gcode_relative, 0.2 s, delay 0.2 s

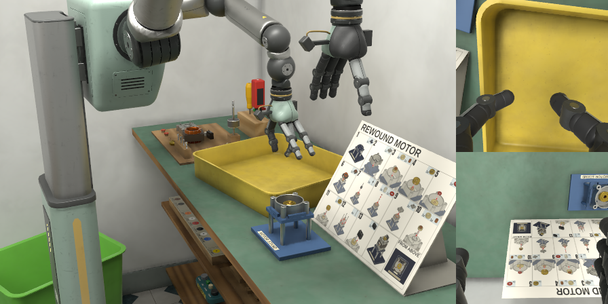R 362 -560 1227, 0 0 -100, 0 100 0, 126, tips 0 -75 145, 23 74 147, 0 74 147, -23 74 147. L 470 -108 970, 0 0 -100, -19 98 0, 36, tips 0 28 145, 23 -102 129, 0 -26 147, -23 -103 129. Base. Camera -323 -1551 1528, 38 87 -32, 91 -41 -3

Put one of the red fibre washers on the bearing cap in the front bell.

T2 G91 G1 X-5.1 Y54.5 Z-1.0 A-0.2 B-0.2 C-3.1 S0.0
T2 M100 (thumb) 0.0 -7.9 -3.0
T2 M100 (index) 0.0 1.4 1.9
T2 M100 (middle) 0.0 11.4 -5.0
T2 M100 (ring) 0.0 2.8 2.8
